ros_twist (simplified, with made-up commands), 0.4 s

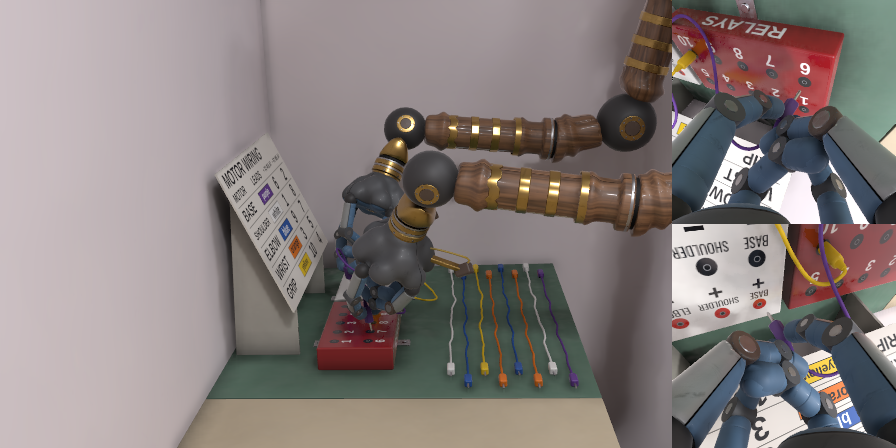R 728 -132 102, 39 40 -83, 59 59 55, 0, tips 0 17 152, 14 0 179, 0 -24 112, -13 0 179. L 670 100 98, 39 -40 -83, -59 58 -56, 0, tips 0 -17 151, 13 0 178, 0 24 112, -14 0 179. Base. Camera 522 1474 600, 14 -96 -25, -99 -12 -6

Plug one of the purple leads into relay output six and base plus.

right_twist: {linear: {x: -0.001, y: 0.000, z: -0.018}, angular: {x: 0.00, y: 0.00, z: 0.00}}
right_gripper: {position: 0.000}
right_thumb: {thumb_x: 0.000, thumb_y: 0.000, thumb_z: 0.000}
right_index: {index_x: 0.000, index_y: 0.000, index_z: 0.000}
right_middle: {middle_x: 0.000, middle_y: 0.000, middle_z: 0.000}
right_ring: {ring_x: 0.000, ring_y: 0.000, ring_z: 0.000}
left_twist: {linear: {x: -0.001, y: -0.001, z: -0.017}, angular: {x: 0.00, y: 0.00, z: 0.00}}
left_gripper: {position: 0.000}
left_thumb: {thumb_x: 0.000, thumb_y: 0.000, thumb_z: 0.000}
left_index: {index_x: 0.000, index_y: 0.000, index_z: 0.000}
left_middle: {middle_x: 0.000, middle_y: 0.000, middle_z: 0.000}
left_ring: {ring_x: 0.000, ring_y: 0.000, ring_z: 0.000}
cmd_vel: {linear: {x: 0.000, y: 0.000}, angular: {z: 0.000}}
